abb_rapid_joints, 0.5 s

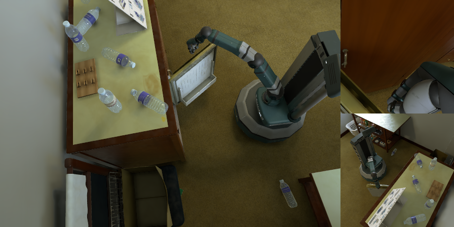R joints 33 32 47 72 18, 610 -332 656, 1 21 -98, 67 -73 -15, 0, tips 14 43 124, 20 51 125, 3 48 124. Torso joints 17. Base. Camera 712 637 2001, 7 -36 -93, -99 10 -12
MoveAbsJ [33.3,32.0,46.6,72.2,17.8], vmax, fine, tool0;
g_MoveTo 0.0;
Set_thumb [13.9,42.9,123.5];
Set_index [19.6,50.5,125.4];
Set_middle [3.5,47.8,123.9];
Set_torso [16.9];
Set_base [0.0,0.0,0.0];

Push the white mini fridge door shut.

MoveAbsJ [42.4,29.4,56.5,63.2,1.3], vmax, fine, tool0;
Set_thumb [14.9,42.9,122.5];
Set_index [21.6,48.5,124.4];
Set_middle [4.8,48.1,124.0];
